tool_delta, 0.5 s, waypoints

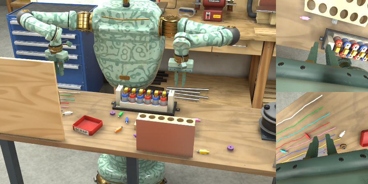R -412 741 1546, 0 100 1, 89 0 -45, 21. L 191 741 1414, 0 100 0, -98 0 22, 21. Base. Camera 917, -1 49 87, 100 1 0

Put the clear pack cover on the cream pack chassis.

R402433546500499563500 L500499500 B500500500
